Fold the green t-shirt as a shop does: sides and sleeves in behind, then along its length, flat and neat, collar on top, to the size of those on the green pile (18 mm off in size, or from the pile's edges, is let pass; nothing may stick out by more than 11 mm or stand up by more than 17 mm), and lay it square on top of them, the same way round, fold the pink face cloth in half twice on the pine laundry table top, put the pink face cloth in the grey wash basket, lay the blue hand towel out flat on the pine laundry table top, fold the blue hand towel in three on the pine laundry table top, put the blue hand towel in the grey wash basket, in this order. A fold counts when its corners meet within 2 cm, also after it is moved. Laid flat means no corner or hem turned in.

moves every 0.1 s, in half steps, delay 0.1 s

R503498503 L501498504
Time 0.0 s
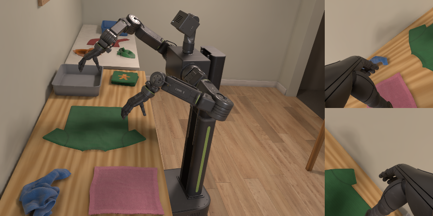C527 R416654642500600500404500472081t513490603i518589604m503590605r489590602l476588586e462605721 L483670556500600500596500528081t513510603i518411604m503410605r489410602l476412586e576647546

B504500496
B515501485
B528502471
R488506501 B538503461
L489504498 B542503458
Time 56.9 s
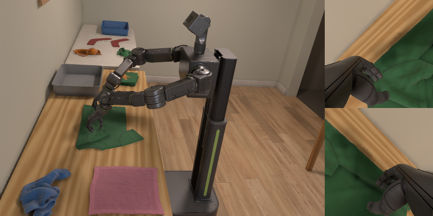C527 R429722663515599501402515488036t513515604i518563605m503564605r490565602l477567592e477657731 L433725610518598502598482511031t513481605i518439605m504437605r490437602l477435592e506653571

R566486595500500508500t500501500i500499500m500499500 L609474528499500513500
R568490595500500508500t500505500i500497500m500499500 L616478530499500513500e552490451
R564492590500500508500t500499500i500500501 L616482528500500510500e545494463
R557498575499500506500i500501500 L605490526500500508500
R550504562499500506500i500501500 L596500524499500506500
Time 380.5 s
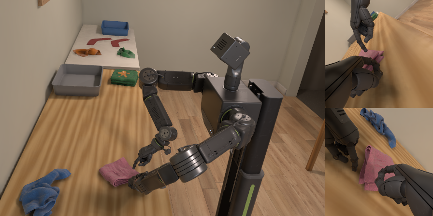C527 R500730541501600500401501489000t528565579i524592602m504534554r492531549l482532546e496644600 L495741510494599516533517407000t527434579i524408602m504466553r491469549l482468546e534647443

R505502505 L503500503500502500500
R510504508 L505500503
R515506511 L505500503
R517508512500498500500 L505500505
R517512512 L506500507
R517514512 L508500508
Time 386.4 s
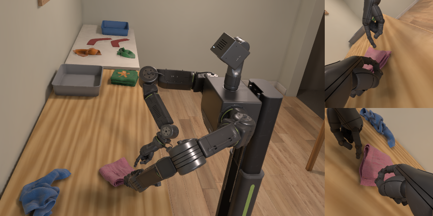C527 R502729544501600500401501488000t528565579i524592602m504534554r492531549l482532546e496642602 L490736508494599516531517407000t527434579i524407602m504466553r491469549l482468546e532641444

R489490507498492500500 L497486507497484497500
R486488510498490500500 L496482509497478497500
R484488510498490500500 L496480511495476497500
R483486508498490500500 L496480511495474495500
R481484509498488500500 L496478511497474495500
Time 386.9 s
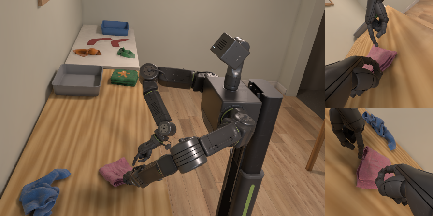C527 R499727545501600499402500482000t528565579i524592602m504534554r492531549l482532546e496639605 L490733509495599513544514411000t527434579i524407602m504466553r491469549l482468546e533639444

R480484511498486500500 L497478513497472495500
R478484511498486500500 L495478514497470497500
R476486510498486499500 L494476516497466495500
R476486510498484499500e506488542 L494476516497464495500
R474486510496482499500e508496543 L494476518497462495500
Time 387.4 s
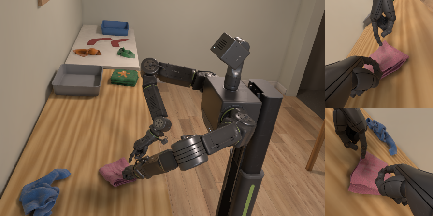C527 R493724547501600498404500471000t528565579i524592602m504534554r492531549l482532546e497635612 L488728512496599510564510424000t527434579i524407602m504466553r491469549l482468546e534637443

R472486511496482501500e508502552 L494478518497460495500
R469488509496480501500e510508551 L492480520499458496500e501526496
R469490509496480501500e510512551 L494482520499458496500e500530500
R469492509496480499500e511510547 L495486522499456496500
R469494509496480499500e511508537 L495486522501456496500
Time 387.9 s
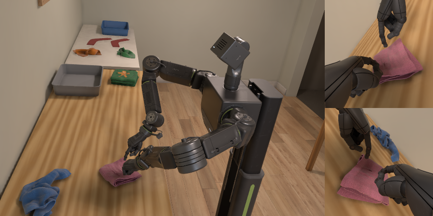C527 R487721549502600496410500457000t528565579i524592602m504534554r492531549l482532546e499635622 L486724516498600507585505448000t527434579i524407602m504466553r491469549l482468546e534639443

R467496508498480499500e509506529 L493488524501456496500
R469496507498478499500e509504529 L493490524501456496500
R468496505496480499500e507502523 L493490524501456498500
R471496507496480499500e507498519 L495492524503458497500
R473498506498482499500e505500511 L497494523503460497500
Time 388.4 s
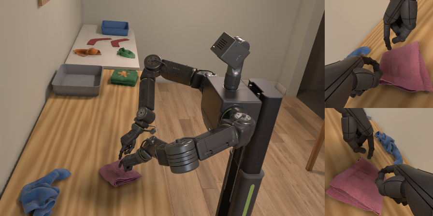C527 R479721550504600494418500443000t528565579i524592602m504534554r492531549l482532546e501636630 L484722521499600508598503481000t527434579i524407602m504466553r491469549l482468546e529643448

R474496504498482499500e504498507 L497494523503462497500
R476498504498482499500e502494501 L497494523501464498500
R476498504498484499500e500494500 L495494522502466500500e470502540
R478498503498486499500e499494496 L497494521502470500500e475498541
R480498503498486499500e499490494 L496496519502472500500
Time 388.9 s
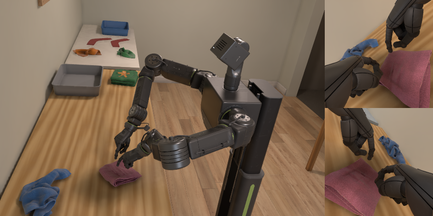C527 R473720551507600493427500432000t528565579i524592602m504534554r492531549l482532546e502635631 L483721526498600510600501510000t527434579i524407602m504466553r491469549l482468546e523647455

R484498502498486499500e498490492 L498498519502474500500
R484498500498488500500e497490488 L500498516502474500500e482498535
R485498499500488500500e497486486 L499498515502476500500e482484537
R488500501500490498500e496486484 L499498515502478500500e480478538
R490498500 Le486484528
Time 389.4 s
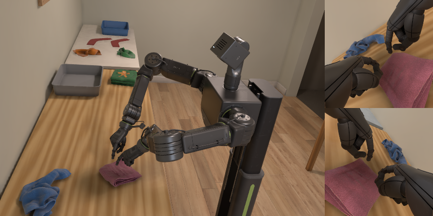C527 R469720551508599492434500425000t528565579i524592602m504534554r492531549l482532546e502633630 L482720530497599511595500530000t527434579i524407602m504466553r491469549l482468546e519646463

hold
L502498500500498502500
L502500500
hold
R504498499
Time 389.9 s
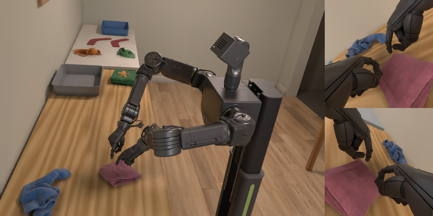C527 R468720552509599492435500424000t528565579i524592602m504534554r492531549l482532546e501632628 L482720531496599511594500534000t527434579i524407602m504466553r491469549l482468546e517644466

hold
R506498499
R505498497
hold
hold
L502498500
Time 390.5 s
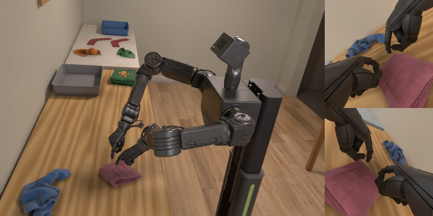C527 R468720551509599492435500424000t528565579i524592602m504534554r492531549l482532546e502632628 L482720531496599511594500534000t527434579i524407602m504466553r491469549l482468546e517644466

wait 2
Lt500501502m500500501
Lt499513513i498501501m500502510r500502504l500501501
Lt495538525i496502502m500491534r500501524l501504512
Lt491560524i495504503m499465548r498482547l499495533
Lt488561512i496503501m499445539r498452548l496467543
Lt489543501m499452519r498446529l493442528
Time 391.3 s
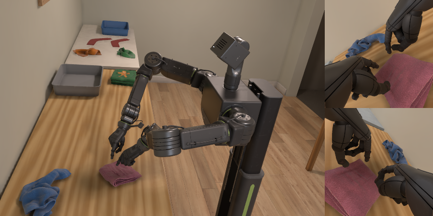C527 R468720551509599492435500424000t528565579i524592602m504534554r492531549l482532546e501632628 L482720531496599511594500534036t522477606i520409604m504450596r491465586l481471569e517644466

Lt493523496m499475503l497452509
Lm500490499r500483499
Li500497499r500489498l500491496
Ll499494497
Rt500497505m500499502
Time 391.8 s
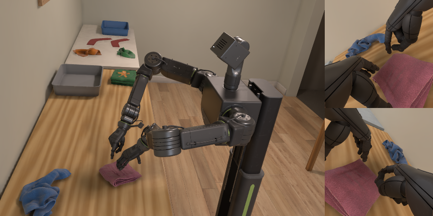C527 R468720551509599492435500424000t528565579i524592602m504534554r492531549l482532546e501632628 L482720531496599511594500534081t513510603i518413605m503411605r489413602l477415587e517644466

Rt498482517i498499501m500498514r500498507l500498502
Rt493454527i495498502m500516541r499504533l501496516
Rt489440521i494497501m499541547r498534552l499511539
Rt488445509i496497501m499552535r496559544l494543542
Rt490462498m499538513r498555520l492558524
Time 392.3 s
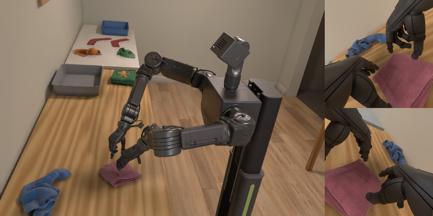C527 R468720551509599492435500424043t520518607i519590604m504556600r490544594l481531575e501632628 L482720531496599511594500534081t513510603i518412604m503411605r489410602l476412586e517644466

Rm500521500l497543503
Rm500511499r501511498l500518495
Rl501507496
Rl500506497
hold
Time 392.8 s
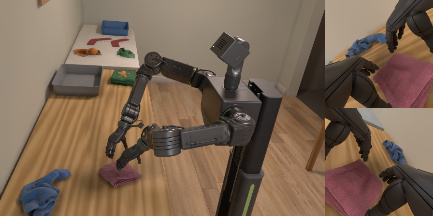C527 R468720551509599492435500424081t513490603i518589604m504589605r490590602l477583589e501632628 L482720531496599511594500534081t513510603i518412604m503411605r489410602l476412586e517644466

Rl499504498
hold
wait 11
R501506498500498500500t500501500i500497501m500498500r500498500l500499501 L500504498t500497501i500502501m500503500r500503500l500503502e497498505
R499512494498496500500t500503501i500494502m500499500r500494500l500496502e496512493 L497512497t500493502i500503501r500504500l500502501e495494505
R496518491t500513503i499488502m500495500r500492500l500495503e493522487 L495518495502498500500i500505500m500506500r500506500l501503502e496500507
